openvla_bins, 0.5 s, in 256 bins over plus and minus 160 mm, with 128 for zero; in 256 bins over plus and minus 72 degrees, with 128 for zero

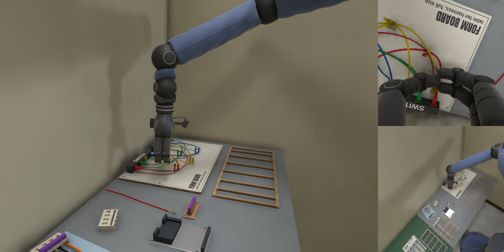R -92 124 945, -5 96 26, -3 26 -96, 0, tips 0 -12 158, 15 3 160, -15 4 160. Base. Camera 446, 4 -96 -27

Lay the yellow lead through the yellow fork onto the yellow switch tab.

106 131 164 126 116 131 0 128 128 128 128 128 128 128 128 128 128 128 128
